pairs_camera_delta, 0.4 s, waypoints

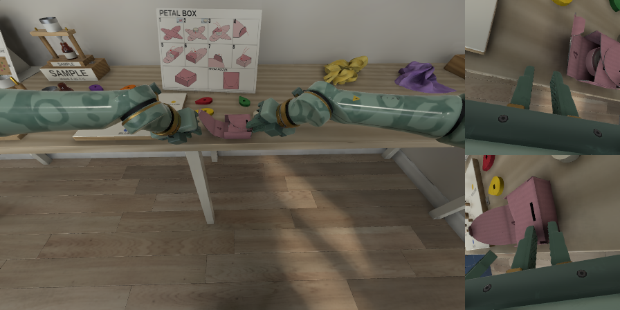R 65 -89 531, -56 9 83, 78 41 48, 17. L -117 -67 507, 24 7 97, 95 -21 -22, 24. Base. Head -1 48. Camera 379, 0 -67 -75

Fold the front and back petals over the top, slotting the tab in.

R: position x=+0 y=+1 z=+2 rotation rx=-0.2 ry=+0.2 rz=-0.1 grip=-1 | L: position x=-2 y=-2 z=+5 | base forward=+0 left=+0 turn_left=+0.0 | head pan=+0.1 tilt=-0.1
